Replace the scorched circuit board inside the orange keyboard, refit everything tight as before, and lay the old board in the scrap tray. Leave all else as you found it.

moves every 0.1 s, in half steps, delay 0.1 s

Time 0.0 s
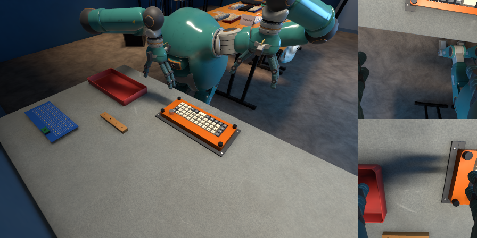C544 R480599419501600500583499444126t500425646i512574647m488574647e412551450 L567577389501600500417501556126t500575645i512426647m488426647e628547422

hold
B500501500
B499504499
B498508499
B498512498
B497515497
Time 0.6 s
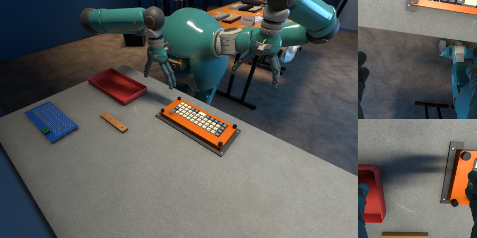C544 R482599418501600500583499444126t500425646i512574647m488574647e415551449 L569577388501600500417501556126t500575645i512426647m488426647e631547420

B497519496
B496522496
B495525496
B495528496
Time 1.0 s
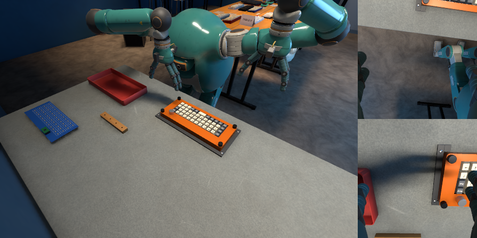C544 R489599415501600500582499443126t500425646i512574647m488574647e423551446 L575577384501600500418501557126t500575645i512426647m488426647e639547415

B495531495
B494532494
B493534494
B493536494
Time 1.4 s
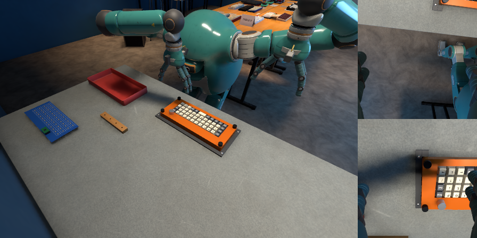C544 R501599410501600500581499442126t500425646i512574647m488574647e435551442 L586577377501600500419501558126t500575645i512426647m488426647e651547407

B493537493
B493537493
B493537493
B493538494
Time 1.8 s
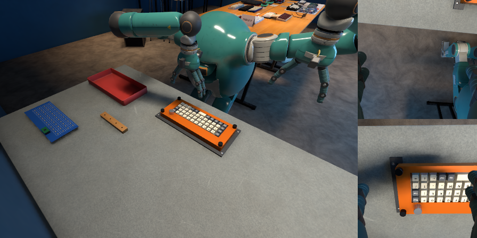C544 R514599404501600500580499440126t500425646i512574647m488574647e449551437 L599577369501600500420501560126t500575645i512426647m488426647e664547398

B494538494
B494536494
B494535493
B494534494
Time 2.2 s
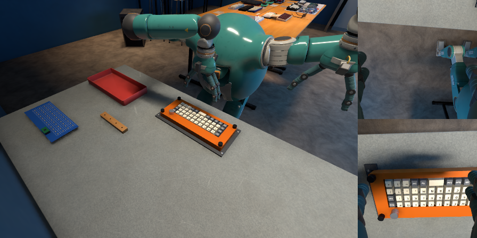C544 R527599397501600500579500438126t500425646i512574647m488574647e463551432 L612578361500600500421500561126t500575645i512426647m488426647e677547388

B494532494
B494529495
B495526495
B495523496
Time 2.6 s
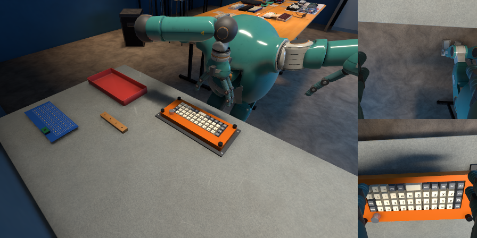C544 R539599391501600500578500437126t500425646i512574647m488574647e474551427 L622577354500600500422500563126t500575645i512426647m488426647e687547380

B496520497
B497518497
B498514497
B498510498
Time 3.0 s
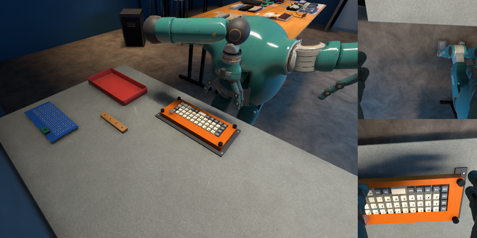C544 R545599388501600500577500436126t500425646i512574647m488574647e481551425 L629577349500600500423500564126t500575645i512426647m488426647e693547375

B499506499
hold
hold
hold
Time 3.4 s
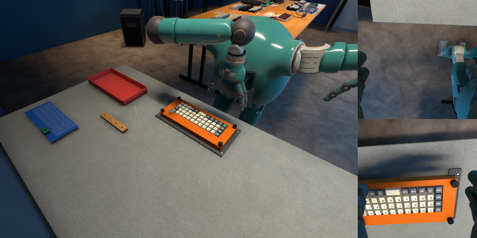C544 R547599387501600500577500436126t500425646i512574647m488574647e482551424 L630577348500600500423500564126t500575645i512426647m488426647e695547374

hold
hold
hold
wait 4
L499500502501500503500
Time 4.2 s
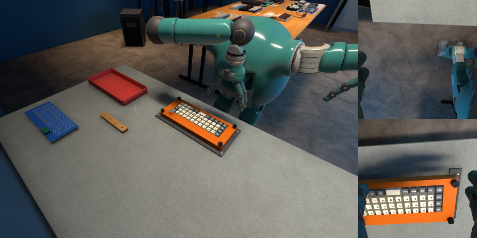C544 R547599387501600500577499436126t500425646i512574647m488574647e482551424 L630577348500600500423501564126t500575645i512426647m488426647e695547374

L496500503502500505500
L496502503502502505500e504510500
L496502503503502506500e503510499
L496502503503502508500
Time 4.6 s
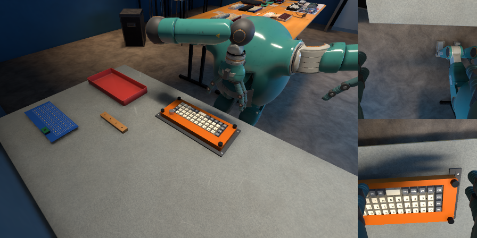C544 R547599387501600500577499436126t500425646i512574647m488574647e482551424 L629578349496600502424496565126t500575645i512426647m488426647e695549375

L495500504502502510500e505514503
L495500506503502511500
L493502505505502512500e505520498
L490502506504504513500e507524499
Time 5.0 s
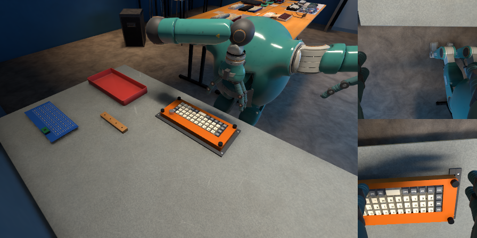C544 R547598387501600500577499436126t500425646i512574647m488574647e482551424 L628578350488599504425488565126t500575645i512426647m488426647e697552375

L488502505505504516500e506524501
L489500508505504516500e508526502
L487500507506506519500e505528498
L485500508506506519500e507530499
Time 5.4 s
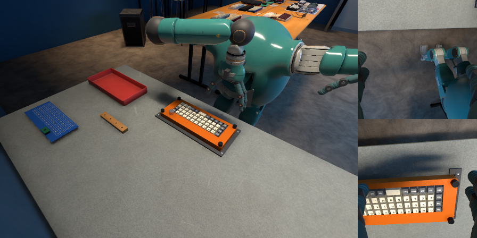C544 R547598387501600500577499436126t500425646i512574647m488574647e482551424 L625578352476597509430476568126t500575645i512426647m488426647e698558375

L485500508508506520500e504530497
L482498509507508522500e503536495
L480496508508508524500e503538495
L479494510509510527500e499538493
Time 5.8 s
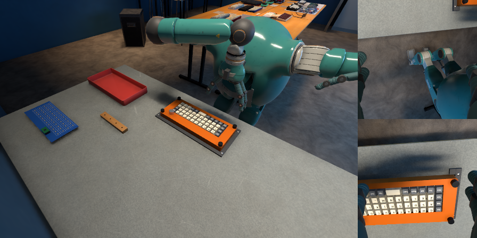C544 R547598387501600500577499436126t500425646i512574647m488574647e482551424 L621577354461591516439462569126t500575645i512426647m488426647e699566374

L477494510509510527500e497542489
L475492509509510527500e497544489
L472490510508512529500e492546485
Re500502500 L472486510509514530500e489548483
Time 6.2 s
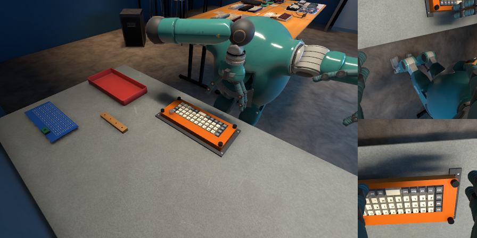C544 R547599387501600500577499436126t500425646i512574647m488574647e482552424 L615575356445579525455446571126t500575645i512426647m488426647e698575372

L471484512509514530500e487546482
L471482512509516530500e481546476
L469478513510518532500e477548475
L469474513510518532500e474548473
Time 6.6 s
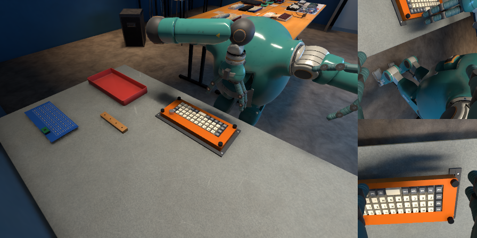C544 R547598387501600500577499436126t500425646i512574647m488574647e482551424 L609571359434565537474434570126t500575645i512426647m488426647e695583368

L468472515510520532500e470546471
L468468517510522532500e466544469
L468464517510522532500e461542466
L470462518510522532500e454540463
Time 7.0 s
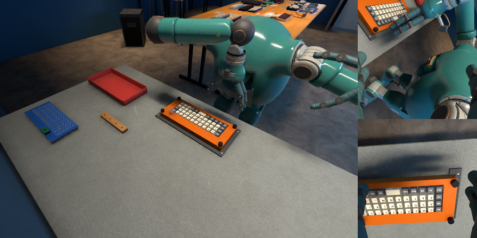C544 R547599387501600500577499436126t500425646i512574647m488574647e482551424 L601563364427541554506425566126t500575645i512426647m488426647e686595359

L470460518511524531500e450536461
L470460518512524529500e446530461
L468464517512524524500e442524461
L464472513514524516500e436518458
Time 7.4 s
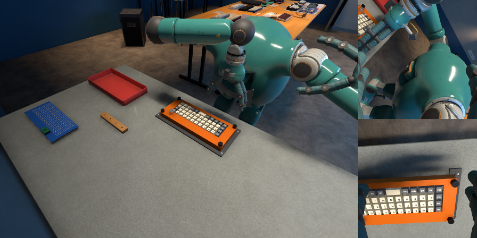C544 R547598387501600500577499436126t500425646i512574647m488574647e482551424 L594554368432520570534424555126t500575645i512426647m488426647e674601351

L453486503515520506500e432516458
L440506494516514490500e428514461
L430528487516510474500e428510465
L423548483515504463500e434504470
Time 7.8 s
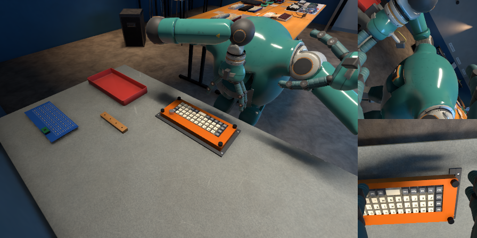C544 R547598387501600500577500436126t500425646i512574647m488574647e482551424 L584554368441514579537417542126t500575645i512426647m488426647e662603344

L417564482511500452500e441500474
L418574485507498447500e442496477
L418580489505496446500e441494479
L423578496501494446500e440492480
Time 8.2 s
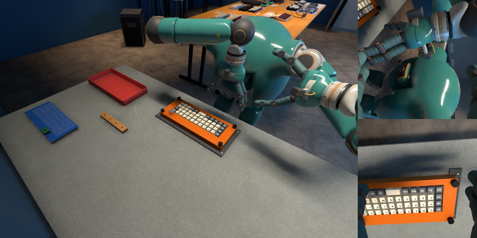C544 R547599387501600500577500436126t500425646i512574647m488574647e482551424 L564571364450530581500406534126t500575645i512426647m488426647e644603337

L426572504495496448500e439484479
L432562510493498453500e438476481
L438554515490498459500e441472483
L442542522485498463500e439466484
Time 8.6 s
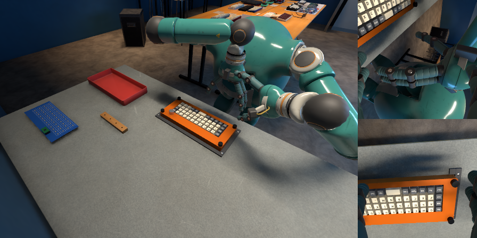C544 R547598387501600500577499436126t500425646i512574647m488574647e482551424 L549586366464549579466414538126t500575645i512426647m488426647e630599333

L444532525483500468500e436458485
L446524526480502474500e437452487
L453518525480502478500e441448492
L459514524477500479500e446444495
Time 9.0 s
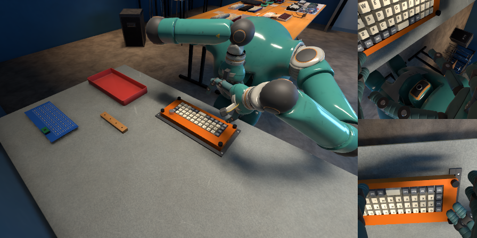C544 R547598387501600500577500436126t500425646i512574647m488574647e482551424 L537593372477567571449430550126t500575645i512426647m488426647e616589330

L462512521476500481500e452444498
L465512516475500483500e450444501
L469510511474498484500e455444504
L474510507475496487500e463444506
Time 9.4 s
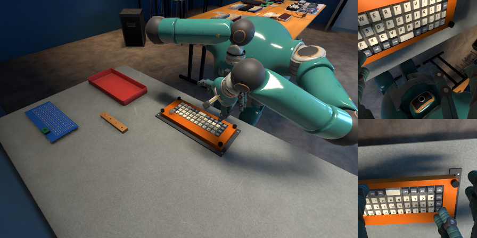C544 R547599387501600500577500436126t500425646i512574647m488574647e482551424 L530596375487581557440448561126t500575645i512426647m488426647e605576331

L476508503475496487500e464442508
L479506498474494489500e465444511
L480504494474494489500e471450512
Re500500500 L484502492475494492500e477448513
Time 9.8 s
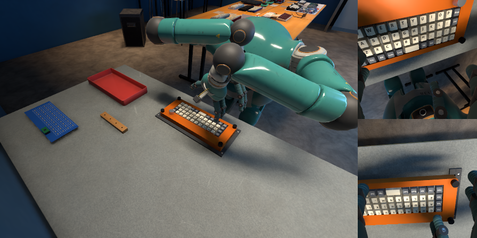C544 R547598387501600500577499436126t500425646i512574647m488574647e482551424 L525597374494591540434466567126t500575645i512426647m488426647e597564333

L486502488477492493500e480452512
L487500486477492493500e481454515
L489500486479492493500e485454515
L492498485478494495500e488460514
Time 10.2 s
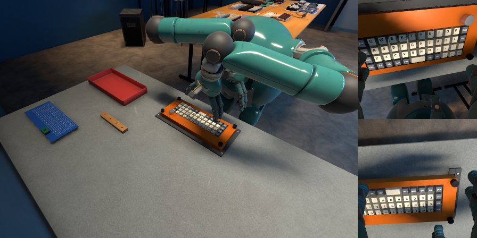C544 R547599387501600500577499436126t500425646i512574647m488574647e482552424 L522598371497597523429482568126t500575645i512426647m488426647e593554336

L493494483479494496500e491464513
L493494483483494498500e491466513
L495494484486494497500e494470512
L496494487486494497500e494476511
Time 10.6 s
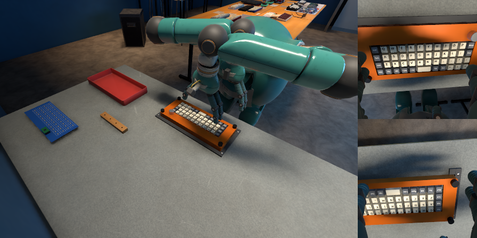C544 R547599387501600500577499436126t500425646i512574647m488574647e482551424 L521596367499600510425493566126t500575645i512426647m488426647e591546339

L497494489488494498500e494478511
L497494489489496499500e495482509
L498496490491498500500e496486507
L499498493496498500500e500488504
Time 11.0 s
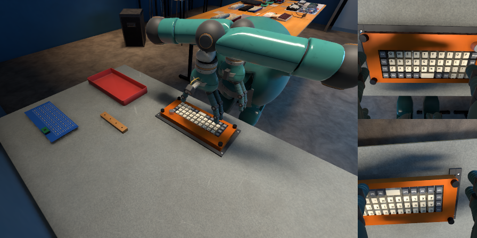C544 R547599387501600500577499436126t500425646i512574647m488574647e482552424 L520595365500600502423499564126t500575645i512426647m488426647e591543341

L500498496498498499500e499496502
Le500500500
hold
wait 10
R479502501500506500500t500508500i500492500m500492500 L500504500t500492500i500509500m500509500
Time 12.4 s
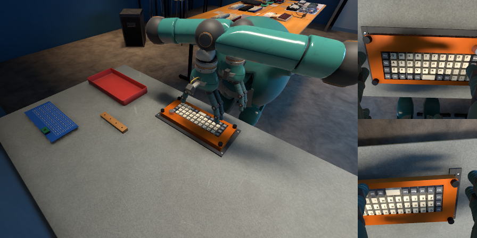C544 R547599387501600500577499436126t500425646i512574647m488574647e482551424 L520595364500600501423500563126t500575645i512426647m488426647e590542341

R455502499500512500500t500512500i500488500m500488500 L500510500t500488500i500512500m500512500
R428504499500518500500t500511500i500489500m500489500 L497516501t500489500i500511500m500511500
R412506500500522500500t500509499i500490499m500490499 L497518501t500491499i500511499m500511499
R403506500500526500500t500507500i500489500m500489500 L500520500t500493500i500511500m500511500
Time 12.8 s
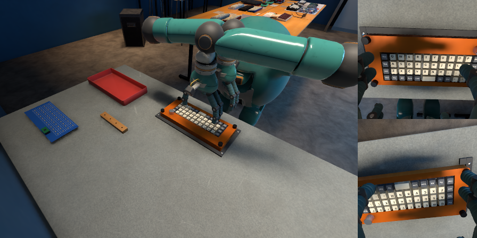C544 R535599387501600500570499428108t500437646i512562647m488562647e473553432 L520597364500600500423500563108t500564646i512438647m488438647e590543341

R402506499502526501500t500506500i500489500m500489500 L502522501t500494500i500511500m500511500
R402506499501526503500t500506500i500488500m500488500 L500520500t500494500i500512500m500512500
R402506499499526502500t500507500i500489498m500489498 L500520500t500493500i500512500m500512500
R403506500500526500500t500507499i500489493m500489493e469502551 L500520500t500493500i500512500m500512500
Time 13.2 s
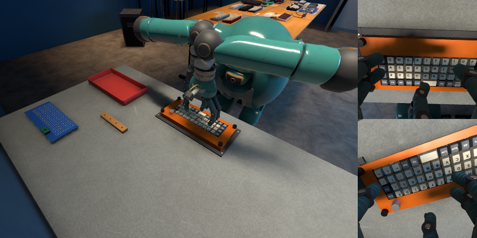C544 R513601387500600500554500416087t500445646i512549647m488549647e464556444 L520602364500600501423500563087t500556646i512452647m488452647e590545340

R406508499501526503500t500508500i500488488m500488488e473502547 L504522500t500491500i500512500m500512500
R408520495499528502500t500508498i500488486m500485486e476510542 L517524502498504499500t500488501i500512500m500512500
R502500501500500500500t500509495i500489490m500483490 L500500500499500502500t500490502i500492500m500492500
R507498499t500509492i500490495m500482494 Lt500487502
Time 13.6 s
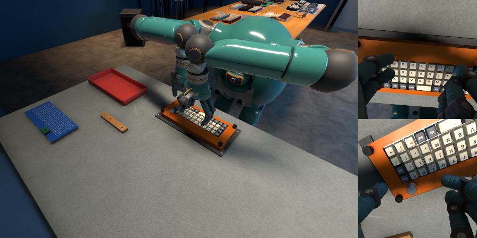C544 R505602387496600500551502414070t500452645i512535636m488543637e463555446 L517603364504600502419502559077t500558644i512464647m488464647e586546342

Rt500510488i500492498m500486497 L503502499498506508500t500491501
Rt500511488m500497499 L503500499t500497500
Rt500510492m500494500
Rt500507496m500496500
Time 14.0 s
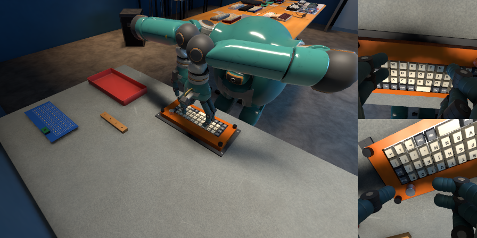C544 R506602387497600500552502414042t500467632i512524631m488528631e463556446 L516603363502600501419501559078t500548646i512453647m488453647e586546342

Rt500506499
Rt500502501m500499499
Rt500504500m500496499 Lt500493500i500505500m500505500
R500500504 Lt500487500i500512500m500512500
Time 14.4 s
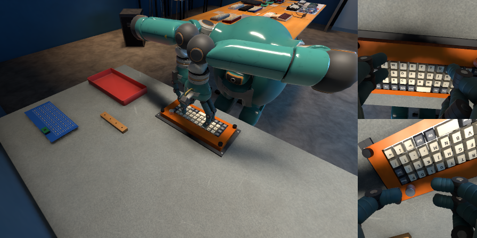C544 R506602387497600500552501414035t500473630i512523631m488526631e463556446 L516603363502600501420501559079t500548646i512453647m488453647e586546342

R503500511m500495499
R506502514t500501500m500495499 Lt500489500i500512500m500512500
R505502516 Lt500489500i500512500m500512500
R498502517499504497500m500499500 Lt500488500i500512500m500512500
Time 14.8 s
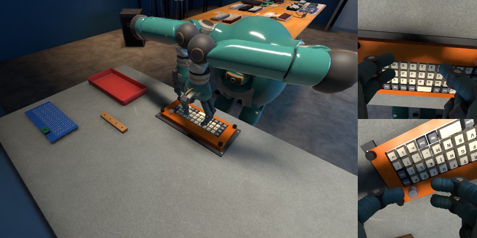C544 R507602390497600500551501414030t500476630i512523631m488522630e462556448 L517603363502600501420500560053t500535646i512465647m488465647e587546341

R490504515499508497500m500501501 Lt500488500i500512500m500512500
R483506511501508498500 Lt500494499i500505499m500505499
R481506510501508498500m500502500 Lt500481493i500515495m500515495
R478504511501508498500m500501500 L500502500t500495499i500504499m500504499
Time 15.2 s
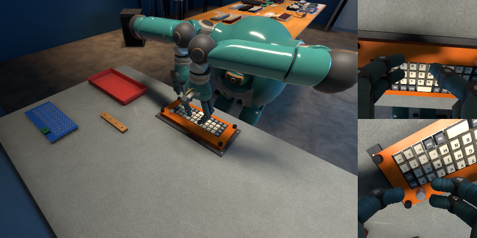C544 R504603393499600500546501411030t500476630i512523631m488522631e460557452 L517603363501600501420500560029t500523645i512477646m488477646e587546341

R477504510500508500500 L502504501t500483494i500513496m500513496
R478506507500508500500 L504506502500502500500t500506503i500496502m500496502
R482506504500506500500 L506506501t500507503i500496502m500496502
R484508496500504500500 L506506501499502502500i500494503m500494503
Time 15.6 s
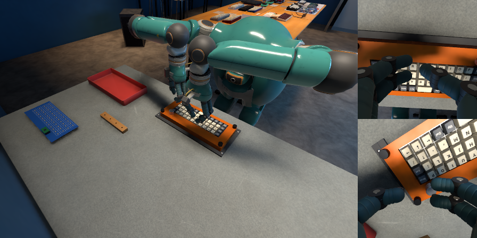C544 R499604395500600500540500409030t500476630i512523631m488523631e458558456 L517604364501600501421500561012t500513643i512485644m488485644e588547341

R487508491 L506506501
R489510486500502500500 L504506500500502500500
R492510480 L504506500
R495512479 L506508501500502500500
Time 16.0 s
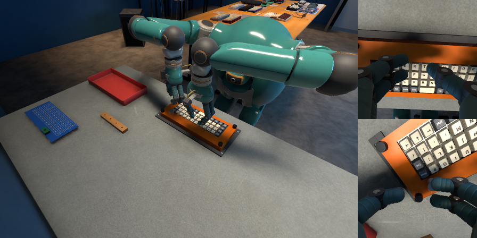C544 R497606393500600500539500408030t500476630i512523631m488523631e458559456 L518605364500600501421500562024t500521646i512480647m488480647e589547340

R496510478e505502487 L506508501499502502500
R497510480e506500489 L504506500
R495508484e503502490 L504504500498502499500
R497506489e503502495 L502504501
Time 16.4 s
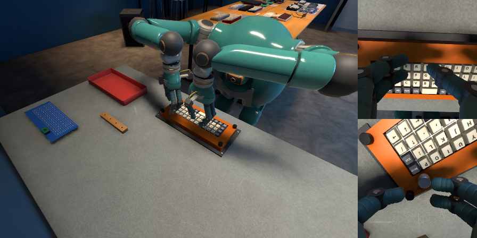C544 R495609388500600500539500408030t500476630i512523631m488523631e459560452 L520607364500600500422500563024t500521646i512480647m488480647e590548340

R499502493 L500502500
hold
hold
hold
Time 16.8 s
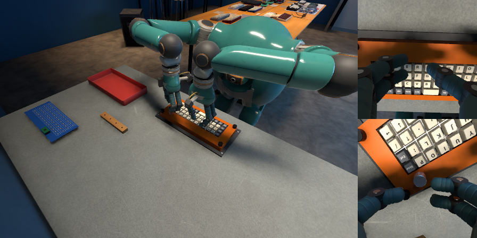C544 R495609386500600500539500408030t500476630i512523631m488523631e459560452 L520608364500600500422500563024t500521646i512480647m488480647e590548340

R500512500 L500510500
R501524498 L499524497
R501536498 L498536495
R501538498 L497540494501498503500
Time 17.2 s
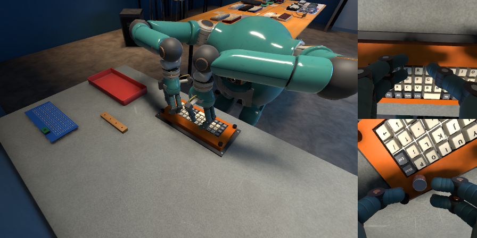C544 R495614386500600500539500408030t500476630i512523631m488523631e459562452 L520612363500600500422501563024t500521646i512480647m488480647e589550339

R501532498 L497532496
R501520498 L499520497
R500512500 L500516500
R500508500 L500522500
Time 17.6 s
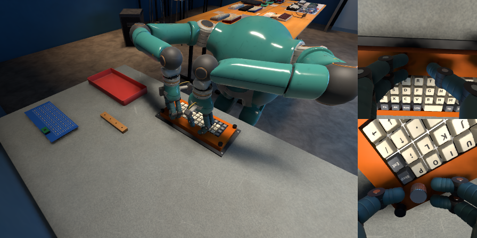C544 R495619386500600500539500408030t500476630i512523631m488523631e459565451 L519616363499600500422499562024t500521645i512480646m488480646e590552338

L500524500501500498500
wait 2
R498502499
Rt500504500i500496501m500496500
Rt500505500m500495500
Ri500495500
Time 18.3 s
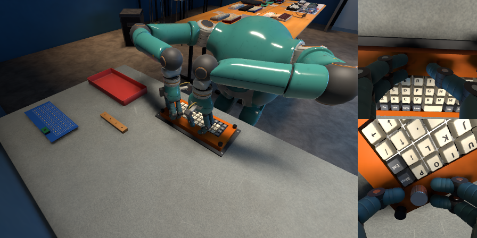C544 R496619386500600500539500408027t500478630i512522630m488521631e459565451 L519616363499600500422499562024t500521645i512480646m488480646e589552338

Rt500503500i500495500m500495500 Lt500501501
Rt500502500i500495500m500495500 Lm500501501
Rt500502500i500495500m500495500
Rt500503500i500495500m500499500 Li500501501
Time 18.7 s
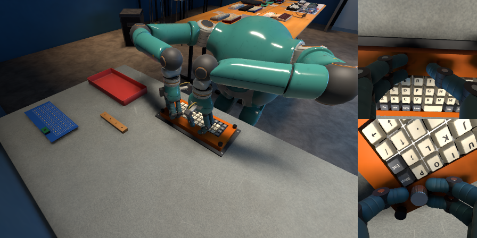C544 R496619386500600500539500408018t500482630i512516630m488516631e459565451 L519616363499600500422499562024t500521645i512480646m488480646e589552338

Rt500504500i500495500m500501500
Rt500504500i500495500
Rt500499500i500498500 Lm500501501
Rt500506496i500495497m500493497 Lt500502501
Rt500513491i500489493m500487494
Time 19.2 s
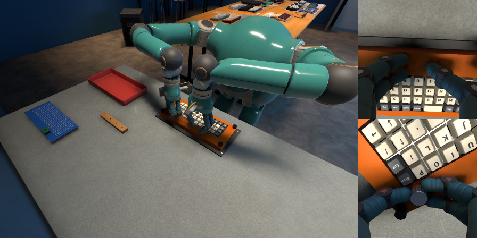C544 R496619386500600500539500408011t500485629i512511630m488515630e459565451 L519616363499600500422500562024t500521645i512480646m488480646e589552338

Rt500515490i500488492m500487493
Rt500512492i500490494m500489494 Li500500501
R498502499501498498500t500514492i500489494m500487494
Rt500513492 Lm500501501
R496502498500500500500t500514492 Lm500501502
Rt500515490i500487492m500485492
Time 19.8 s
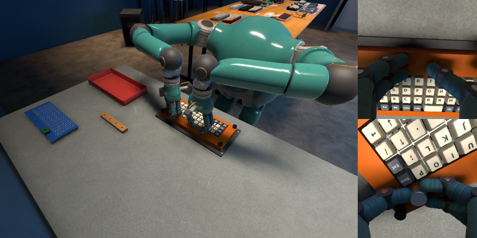C544 R496619386500600500539500408011t500485629i512511630m488515630e459565452 L519616363499600500422500562024t500521645i512480646m488480646e589552338

Rt500513492i500490494m500487494
R498500499i500489493m500486493
R498498499 Lm500500501
R499494497i500490494m500487494
R499492497t500514491i500488493m500486493
